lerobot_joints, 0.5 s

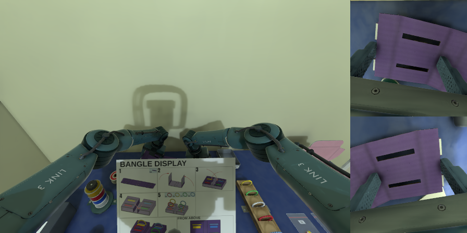R joints 84 6 -125 55 -85 77 -118, 530 -155 35, -8 -38 -92, -20 -90 38, 96. L joints 80 -1 -124 37 92 -72 32, 596 143 34, 8 35 -93, -19 -91 -36, 97. Torso joints 431. Base. Camera 115 -1 603, 86 0 -51, 0 -100 0
{"right_j1.pos": 83.7, "right_j2.pos": 6.2, "right_j3.pos": -124.9, "right_j4.pos": 54.7, "right_j5.pos": -85.1, "right_j6.pos": 77.4, "right_j7.pos": -117.5, "right_grip.pos": 88, "left_j1.pos": 80.0, "left_j2.pos": -0.6, "left_j3.pos": -124.2, "left_j4.pos": 37.3, "left_j5.pos": 91.9, "left_j6.pos": -71.6, "left_j7.pos": 31.6, "left_grip.pos": 88, "t1.pos": 430.8, "forward.pos": 0.0, "left.pos": 0.0, "turn_left.pos": 0.0}

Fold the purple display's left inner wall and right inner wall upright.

{"right_j1.pos": 83.8, "right_j2.pos": 13.6, "right_j3.pos": -122.8, "right_j4.pos": 62.0, "right_j5.pos": -85.5, "right_j6.pos": 68.9, "right_j7.pos": -118.0, "right_grip.pos": 99, "left_j1.pos": 78.3, "left_j2.pos": 3.5, "left_j3.pos": -119.5, "left_j4.pos": 36.6, "left_j5.pos": 95.5, "left_j6.pos": -68.2, "left_j7.pos": 25.2, "left_grip.pos": 99, "t1.pos": 429.5, "forward.pos": -0.2, "left.pos": 0.1, "turn_left.pos": 0.0}
